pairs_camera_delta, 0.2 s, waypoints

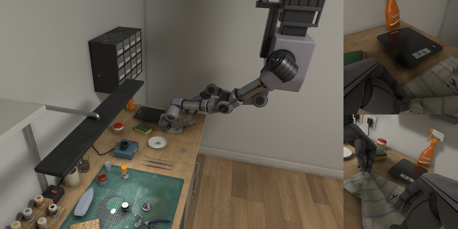R 136 -9 1779, -18 95 27, -97 -21 9, 28, tips 14 25 125, 22 68 125, 5 69 126, -13 68 122, -33 69 109. L -14 78 1689, 35 57 74, 86 13 -50, 0, tips 14 -41 125, 20 -48 125, 5 -51 128, -11 -47 121, -28 -49 109. Base. Camera 960, 4 -86 -51

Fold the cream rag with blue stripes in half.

R: position x=+0 y=+0 z=+0 grip=-1 thumb thumb_x=+0 thumb_y=+0 thumb_z=+0 index index_x=+0 index_y=+0 index_z=+0 middle middle_x=+0 middle_y=+0 middle_z=+0 ring ring_x=+0 ring_y=+0 ring_z=+0 little little_x=+0 little_y=+0 little_z=+0 | L: position x=-4 y=-5 z=+8 rotation rx=+0.0 ry=-0.4 rz=-0.1 thumb thumb_x=+3 thumb_y=-15 thumb_z=-5 index index_x=-1 index_y=+9 index_z=-3 middle middle_x=+0 middle_y=+9 middle_z=-5 ring ring_x=+0 ring_y=+0 ring_z=+0 little little_x=-1 little_y=-1 little_z=+0 | base forward=-4 left=+10 turn_left=-0.3
